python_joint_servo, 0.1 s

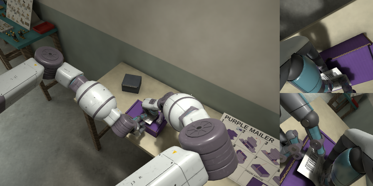R joints 117 20 -136 78 -17 24 88, 784 6 886, 21 2 -98, -4 100 1, 5, tips 20 40 153, 24 76 155, 9 55 93. L joints 99 26 -112 108 32 -69 -66, 720 3 901, 96 9 -26, 23 20 95, 5, tips 21 -41 153, 23 -78 154, 9 -54 92. Torso joints 514. Base. Camera 224 -346 1809, 52 41 -75, 64 -76 3
right.servo_j([2.050, 0.341, -2.377, 1.367, -0.305, 0.418, 1.541])
right.gripper.move(0.005)
right.move_thumb(0.020, 0.040, 0.153)
right.move_index(0.024, 0.076, 0.155)
right.move_middle(0.009, 0.055, 0.093)
left.servo_j([1.731, 0.451, -1.949, 1.886, 0.551, -1.201, -1.149])
left.gripper.move(0.005)
left.move_thumb(0.021, -0.041, 0.153)
left.move_index(0.023, -0.078, 0.154)
left.move_middle(0.009, -0.054, 0.092)
torso.move(0.514)
base.move(0.000, 0.000, 0.000)

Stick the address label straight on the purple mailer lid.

right.servo_j([2.048, 0.336, -2.384, 1.365, -0.307, 0.421, 1.544])
right.gripper.move(0.007)
right.move_thumb(0.024, 0.039, 0.154)
right.move_index(0.024, 0.079, 0.156)
right.move_middle(0.009, 0.054, 0.093)
left.servo_j([1.736, 0.450, -1.962, 1.917, 0.537, -1.222, -1.120])
left.gripper.move(0.010)
left.move_index(0.022, -0.087, 0.156)
torso.move(0.513)
